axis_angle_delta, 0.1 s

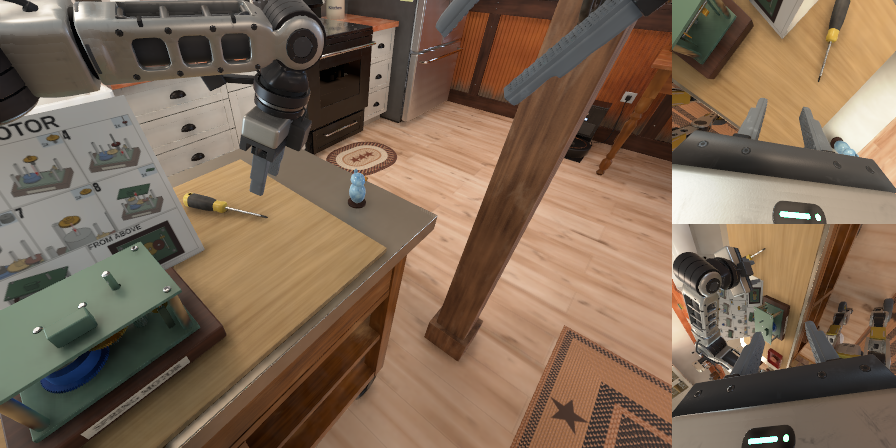R 381 1 410, 5 58 -82, 0 -82 -58, 58. L 485 263 194, -1 31 -95, 100 6 1, 46. Base. Head 18 41. Camera 120 26 461, 72 24 -66, 31 -95 0

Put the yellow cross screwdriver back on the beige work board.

right position: 0.0 0.0 0.0; rotation: -0.45 -0.67 -0.59 0.1
left position: -3.5 -3.7 1.8; rotation: -0.55 0.77 0.32 0.6
base: 0.0 0.0 0.0
